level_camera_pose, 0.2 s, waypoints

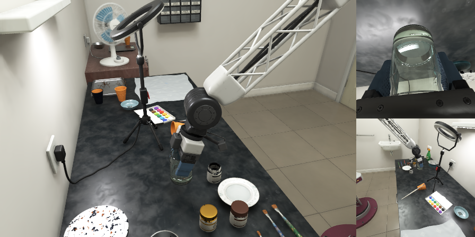R -4 487 588, -33 94 -8, 24 0 -97, 67. Camera 587, -1 49 87, 100 2 0
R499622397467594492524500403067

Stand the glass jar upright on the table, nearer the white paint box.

R498628397467594492524500403057
